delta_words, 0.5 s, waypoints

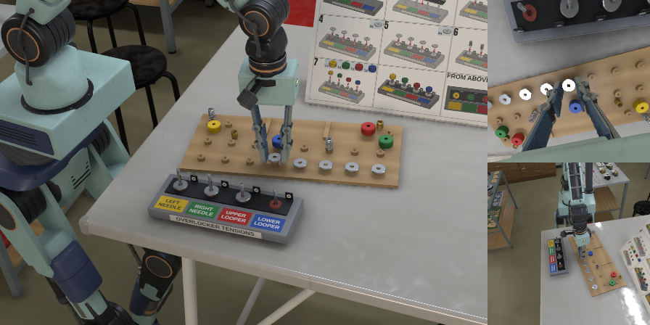R -10 826 1043, 0 100 0, -98 0 21, 26. Base. Camera 870, -5 63 77, 100 8 0

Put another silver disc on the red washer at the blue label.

R up 45 near 34 close 5 B500500500
